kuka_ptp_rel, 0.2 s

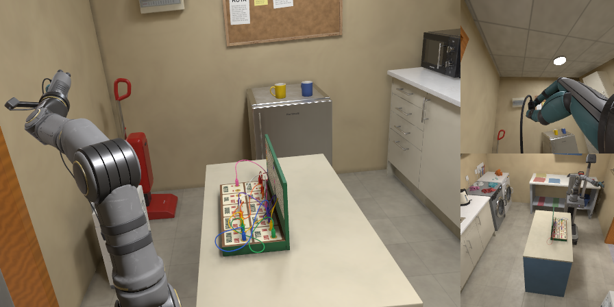R joints -22 7 19 87 55 -41 -17, 558 280 590, 85 50 -16, 44 -53 72, 3, tips 13 28 104, 13 49 106, 5 38 53. Torso joints 544. Base. Camera -455 -177 756, 93 2 -37, -1 -100 -9

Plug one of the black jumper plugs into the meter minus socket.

GRIP(0.0)
SET_base({forward 0.0, left 5.0, turn_left -1.03})
